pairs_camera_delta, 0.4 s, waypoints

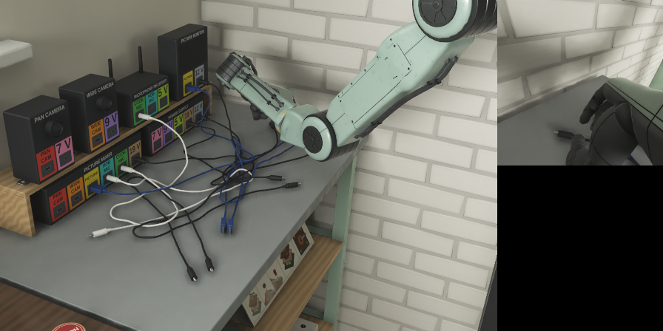R 66 -130 1708, -8 51 85, 99 -3 11, 10, tips 22 35 129, 23 77 131, 8 52 89, -13 48 80. Base. Camera 707, 2 -89 -46

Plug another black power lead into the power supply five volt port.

position x=+3 y=+19 z=+38 rotation rx=+0.8 ry=-5.3 rz=-2.4 grip=+1 thumb thumb_x=+0 thumb_y=+0 thumb_z=+0 index index_x=+0 index_y=+0 index_z=-1 middle middle_x=+0 middle_y=+0 middle_z=+0 ring ring_x=+0 ring_y=+0 ring_z=+0 | base forward=+0 left=+0 turn_left=+0.0
